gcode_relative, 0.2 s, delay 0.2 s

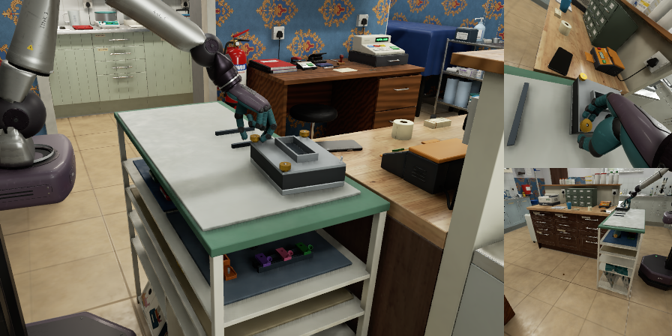R 591 -69 942, -1 0 -100, 90 -44 -1, 31, tips 15 24 124, 24 70 125, 6 70 125, -10 40 65, -22 39 59. Base. Camera 236 -1030 1294, 32 86 -40, 94 -34 2

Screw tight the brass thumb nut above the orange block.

G91 G1 X0.5 Y-0.5 Z0.4 A-0.1 B0.0 C13.4 S31.8
